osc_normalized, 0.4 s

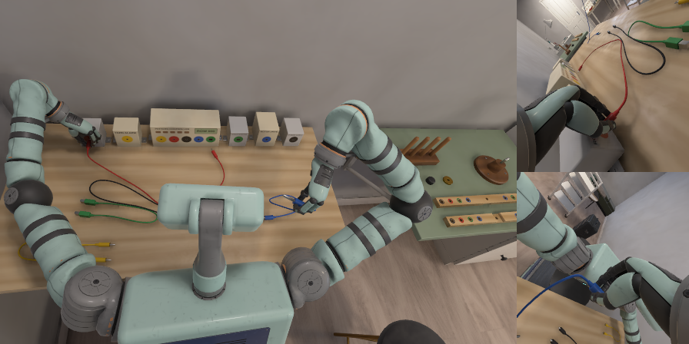R 274 -205 1107, 8 24 -97, -94 33 0, 9, tips 13 28 104, 18 50 105, 4 50 105. L 651 343 846, -1 0 -100, 12 99 0, 8, tips 14 -28 104, 16 -49 105, 2 -48 105. Base. Camera 4 39 1653, 53 -24 -81, -15 -97 19

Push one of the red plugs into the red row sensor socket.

[0.000, 0.000, 0.000, 0.000, 0.000, 0.000, 1.00, 0.000, 0.000, 0.000, 0.000, 0.000, 0.000, 0.000, 0.000, 0.000, 0.002, 0.000, -0.002, 0.000, 0.000, 0.000, 0.54, -0.001, 0.041, 0.002, 0.003, -0.050, 0.001, 0.000, -0.041, 0.001, 0.000, 0.000, 0.000]
